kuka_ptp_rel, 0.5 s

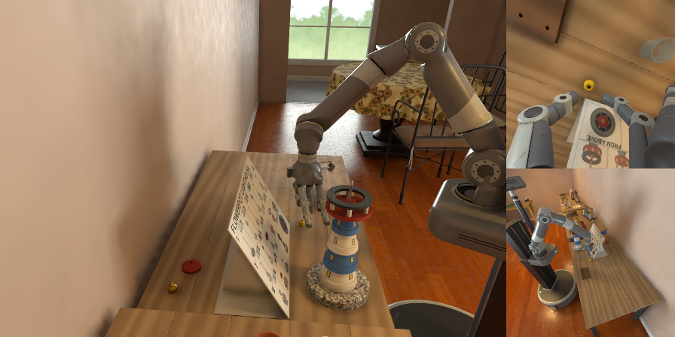R joints 2 32 26 109 -33 51 -116, 546 167 84, 0 -1 -100, -74 67 0, 40, tips 0 -33 176, 30 125 157, 0 30 178, -30 125 157. Torso joints 645. Base. Camera 72 1185 759, 50 -75 -43, -83 -56 1

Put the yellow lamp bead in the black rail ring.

PTP_REL {A1 -0.64, A2 2.74, A3 -1.18, A4 0.52, A5 -1.08, A6 -3.75, A7 1.78}
GRIP(40.0)
